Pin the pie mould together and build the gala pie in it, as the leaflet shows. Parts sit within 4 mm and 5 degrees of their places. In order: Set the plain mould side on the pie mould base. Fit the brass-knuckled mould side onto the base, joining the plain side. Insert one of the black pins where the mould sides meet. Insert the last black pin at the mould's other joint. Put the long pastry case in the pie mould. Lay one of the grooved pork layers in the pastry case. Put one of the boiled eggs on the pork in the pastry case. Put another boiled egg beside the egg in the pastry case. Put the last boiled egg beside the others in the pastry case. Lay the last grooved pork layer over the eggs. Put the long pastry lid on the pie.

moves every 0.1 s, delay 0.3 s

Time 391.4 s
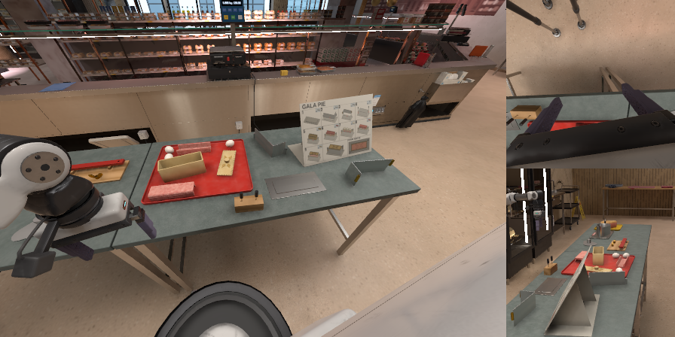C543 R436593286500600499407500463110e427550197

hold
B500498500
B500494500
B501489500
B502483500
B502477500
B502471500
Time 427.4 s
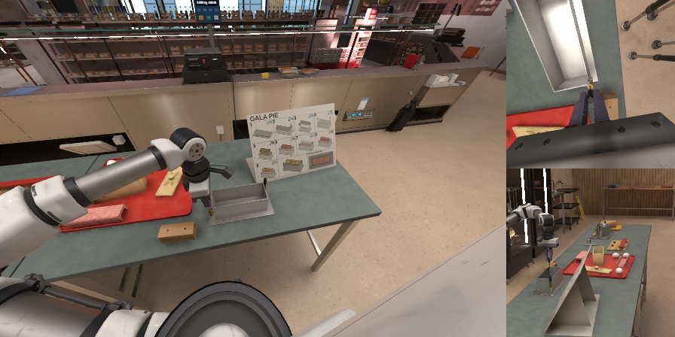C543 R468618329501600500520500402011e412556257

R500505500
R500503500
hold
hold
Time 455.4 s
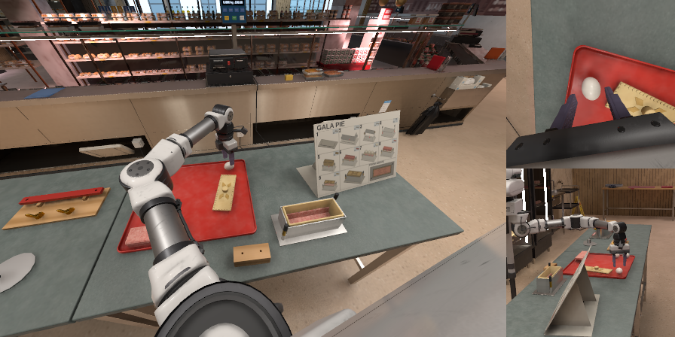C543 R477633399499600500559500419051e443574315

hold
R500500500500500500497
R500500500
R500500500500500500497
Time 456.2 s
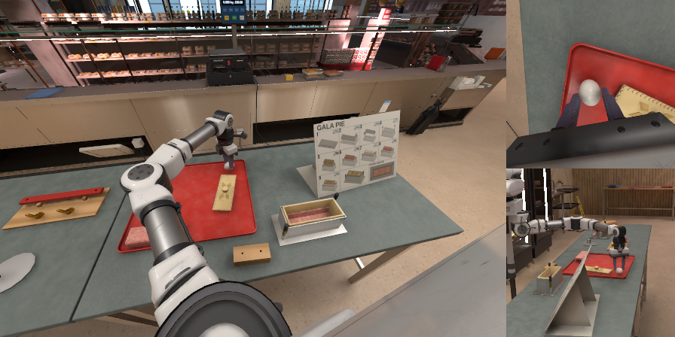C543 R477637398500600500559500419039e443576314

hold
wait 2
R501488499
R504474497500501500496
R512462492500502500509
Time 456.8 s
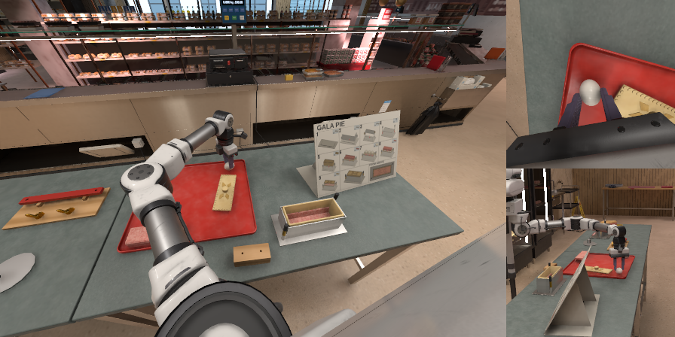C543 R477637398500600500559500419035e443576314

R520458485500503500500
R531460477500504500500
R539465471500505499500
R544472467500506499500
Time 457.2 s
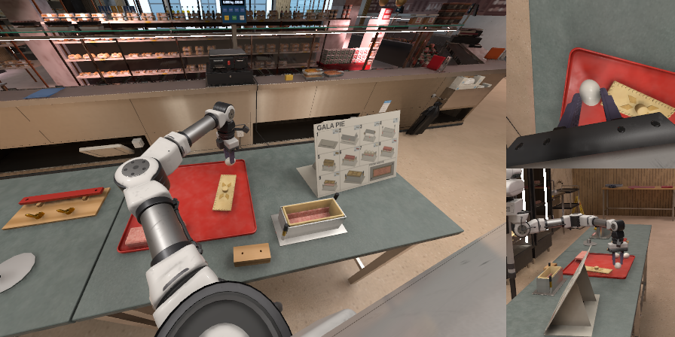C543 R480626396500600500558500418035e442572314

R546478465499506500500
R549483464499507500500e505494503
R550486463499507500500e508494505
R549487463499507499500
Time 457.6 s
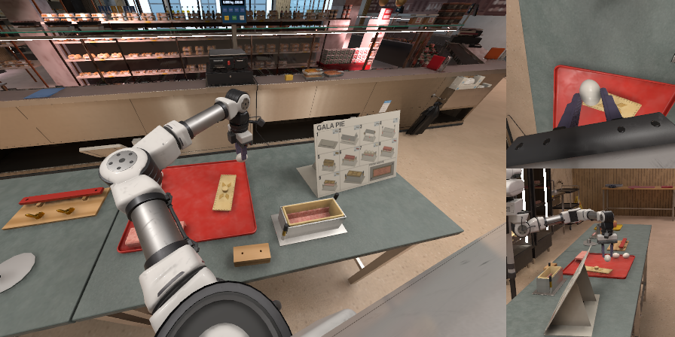C543 R496613384500600501551501414035e441564312

R549487463499507499500
R550487463500507500500
R550487464500506500500
R550487464500506500500
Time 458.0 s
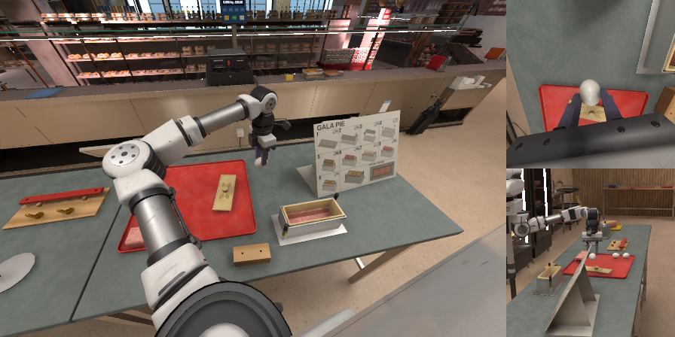C543 R516607369500600500543500410035e444560313

R549488463499507499500
R549488463499507499500
R549489463499507499500
R550492463500507500500
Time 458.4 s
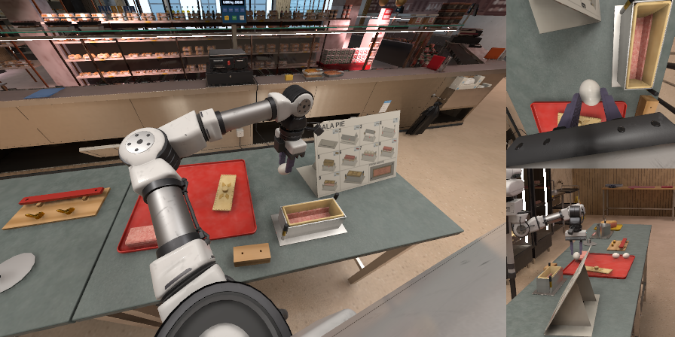C543 R536602354500600501534501406035e452556317

R550499463500507500500e539494514
R546512466500506500500e538501514
R540526470500505499500e533509513
R525539481e521518511
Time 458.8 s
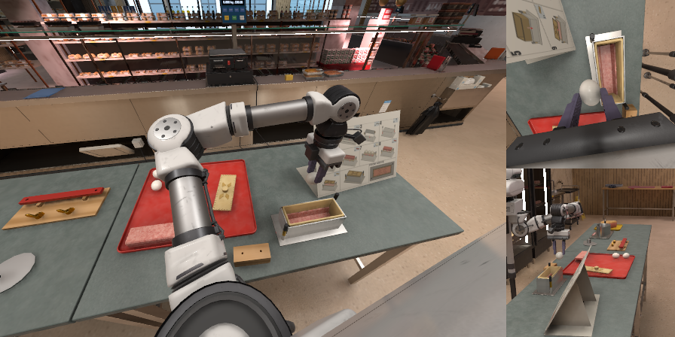C543 R556598338500600500525500403035e465551323

R511546492e509522508
R502544499
R500534500500501500500
R500518500
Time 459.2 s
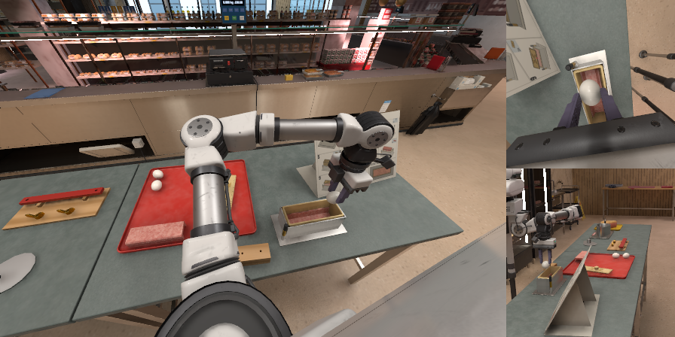C543 R570610328500600500519500402035e478554328

R500506500500500500500
hold
hold
hold
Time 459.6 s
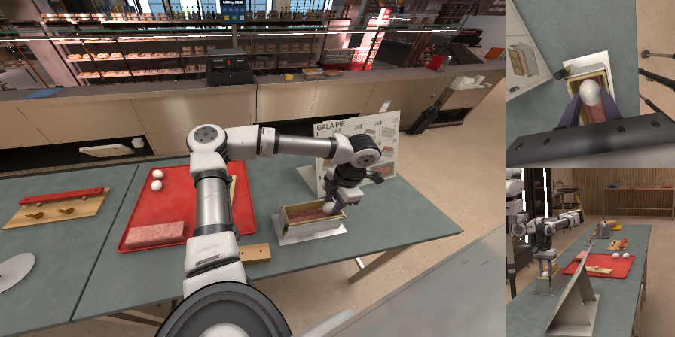C543 R570621328500600500518500402035e479560330

R498503501
R497506501500500501500
R498511501
R500515501
R500516500
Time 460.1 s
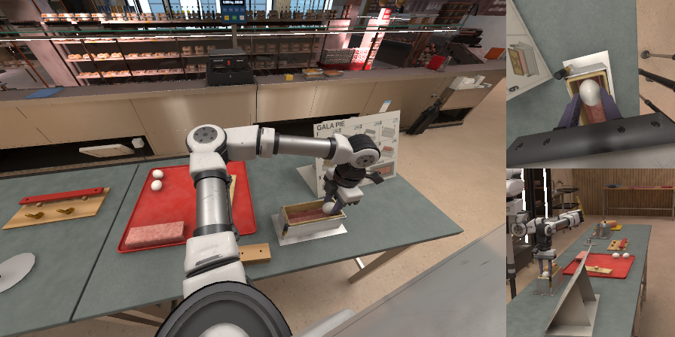C543 R570622328500600500519500402035e479561330

R500514500
R500510500
R500507500500500500510
R500503500500500500503
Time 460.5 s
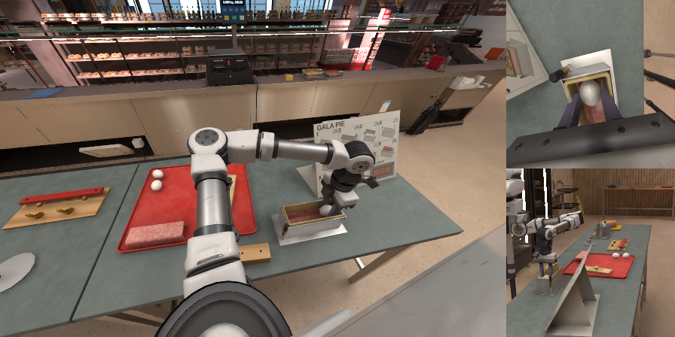C543 R569627328500600500519500402035e479563330

R500501500
hold
hold
hold
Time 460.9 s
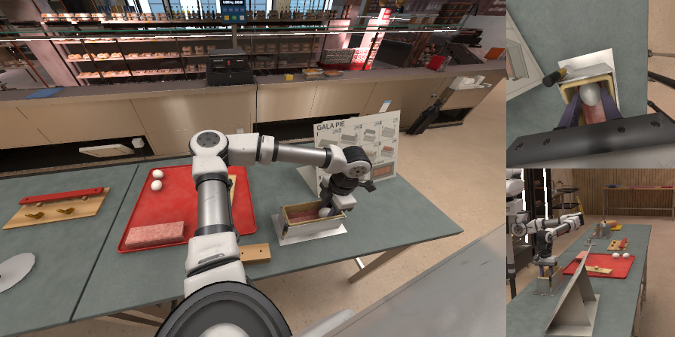C543 R569630328500600500519500402035e479564330

hold
R500500500500500500497
R500500500500500500496
R500492500
R500479500
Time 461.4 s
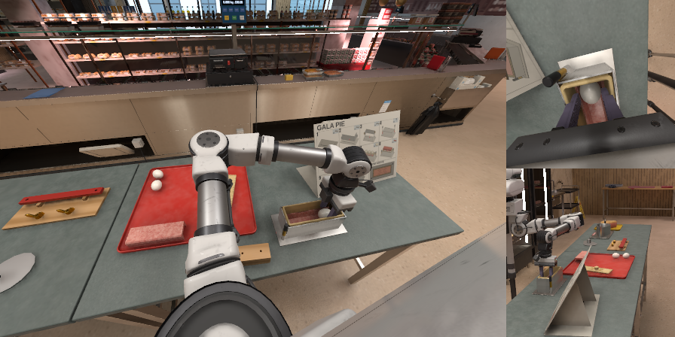C543 R569630328500600500519500402038e479564330

R499464500
R498451500
R486452503499496500518
R465465508499490500500
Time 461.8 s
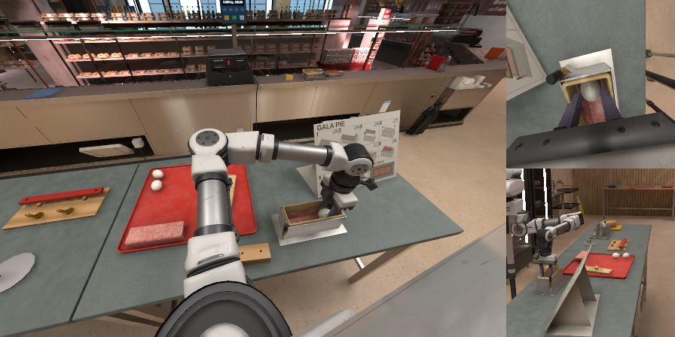C543 R569627328500600500519500402034e479563330

R446484512500486500500
R439498514500484500500
R438506515500484500500e446508475
R438509515500484501500
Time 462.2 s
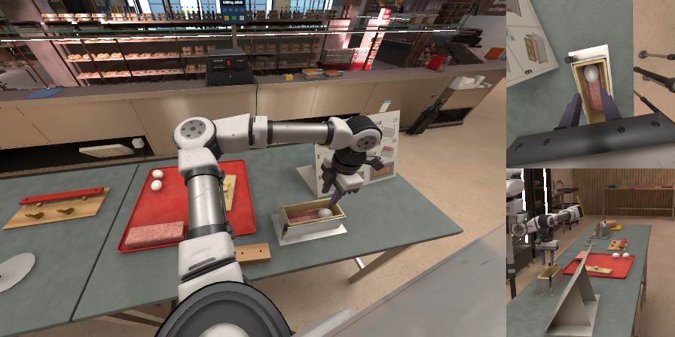C543 R563609330500600500525500403040e472554326

R437510515500484501500
R437509515500483501500
R438509514500483500500
R438509514500484500500
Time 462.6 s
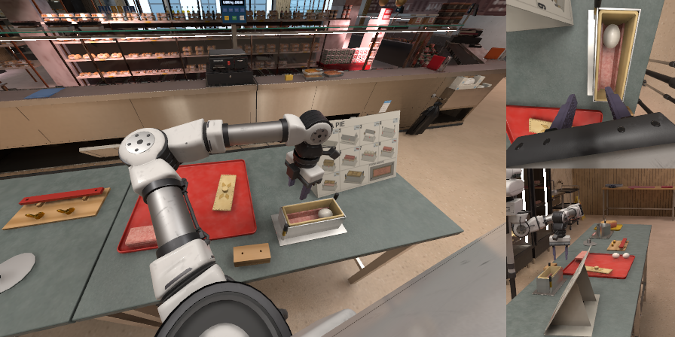C543 R538610336500600500546500411052e449556316

R438509514500484500500
R437509515500484501500
R437509515500484501500
R438509515500483500500
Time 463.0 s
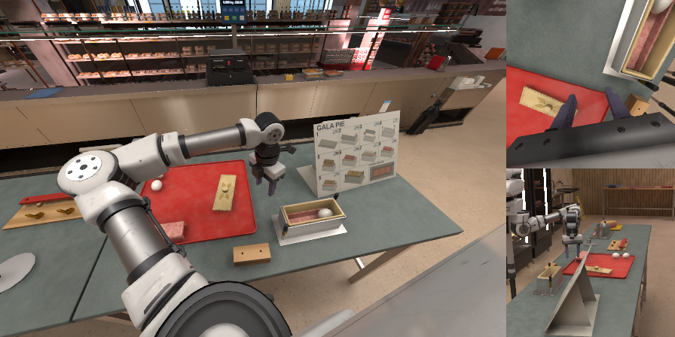C543 R512614342500600500565500424052e431559301

R438509515500483500500
R438509514500484500500
R438509514500484501500
R438509515500484501500e491509482
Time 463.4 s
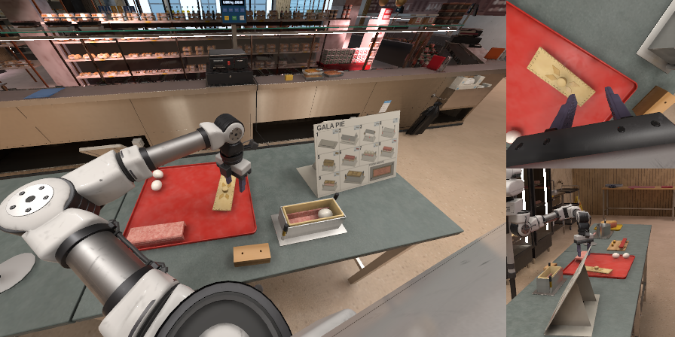C543 R487618348500600500581500442052e420562286

R438509515500484500500
R438509514500484500500
R438509514500483501500
R438509514500483501500
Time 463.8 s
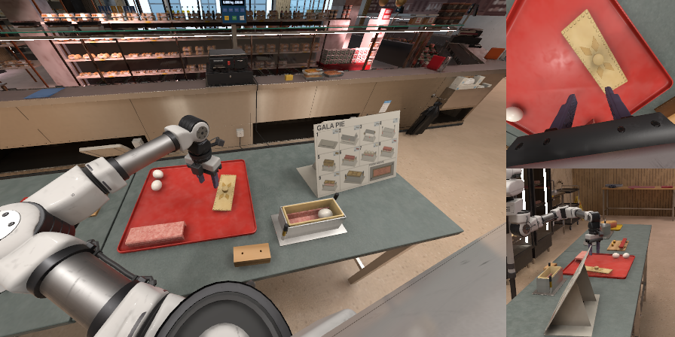C543 R462621354500600500592500462052e415565276

R438509515501484500500
R438509515501484500500
R441508514500484501500
R446507513500486501500
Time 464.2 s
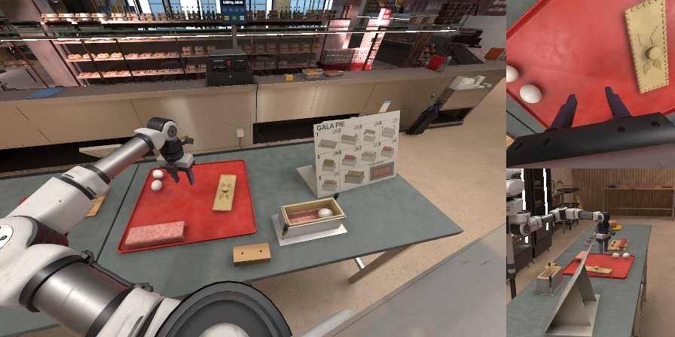C543 R436625360501600499599499485052e414568272

R456506511501488501500
R467505509501491501500
R480503506500495500500
R491501503500498500500
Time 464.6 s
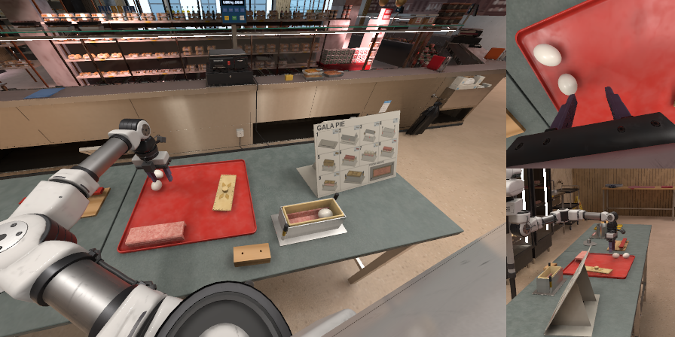C543 R412629366501600499600499507052e414570275

hold
hold
hold
R501507500500501501497
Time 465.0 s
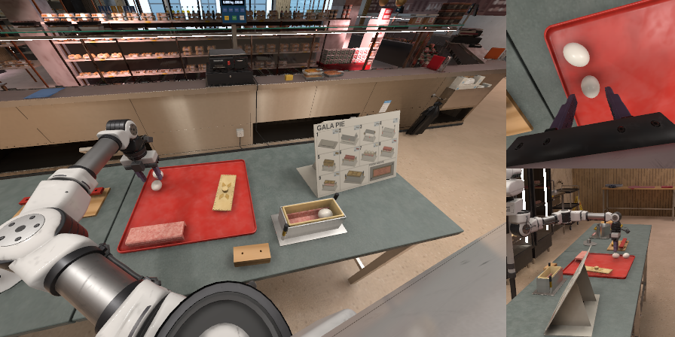C543 R402630368501600499599499516052e416572279

R501515500501502501496
R501519499
R500516500500500500497
R500510500
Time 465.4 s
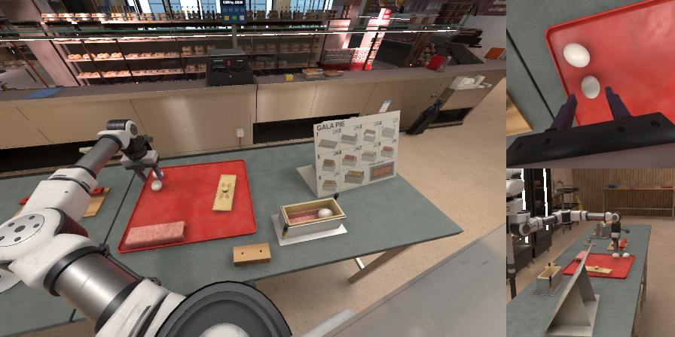C543 R402631368500600500599500515052e416572278

hold
hold
R500499500501500500497
hold
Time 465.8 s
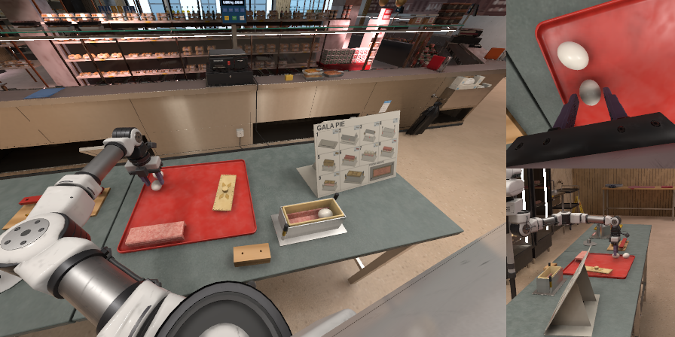C543 R402637368500600500599500514046e415575278

R500500500500500500497
hold
R500500500500500500497
hold
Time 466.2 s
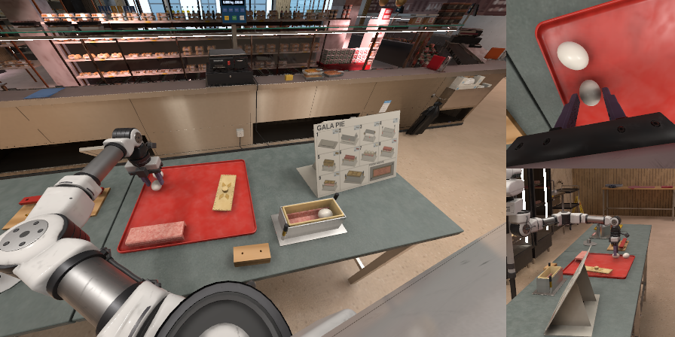C543 R402637368500600501599500515043e415575278

R500500500500500500497
R500500500
hold
hold
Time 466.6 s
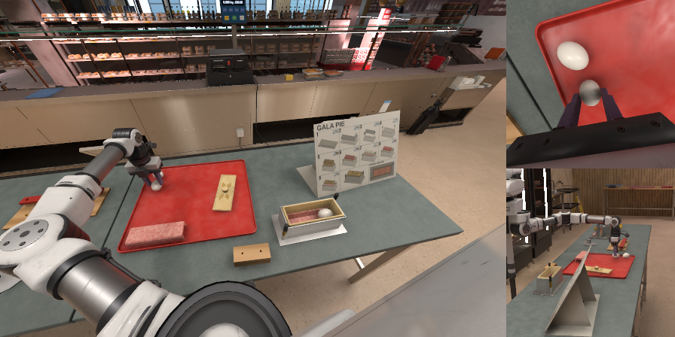C543 R402637368500600501599500515037e415575278

R503487499500501500500
R508474498500503500500
R521464494500506500500
R535463490500510500500
R549466487500514500500
